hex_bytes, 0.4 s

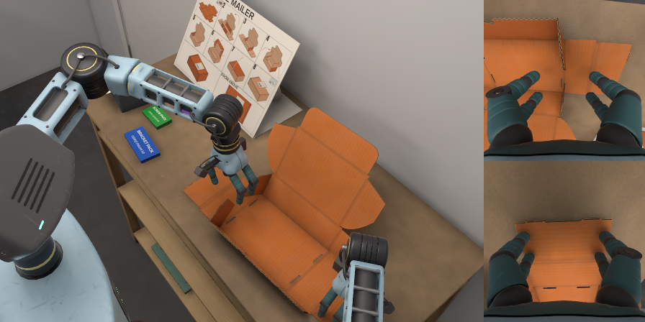R 224 1003 425, 0 100 0, -75 0 -66, 100, tips 19 -58 131, 19 58 131, -19 58 131, -19 -58 131. L -26 910 673, 7 99 -7, -68 10 72, 70, tips 19 43 129, 19 -43 129, -19 -43 129, -19 43 129. Base. Camera 1018, 0 77 64, 100 0 0

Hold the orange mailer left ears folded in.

8037FD8038008008001E880080080080080080080080080080080080076A76FA806B4808800A8280072D71A8008CF7198008D271480072C71B800800800
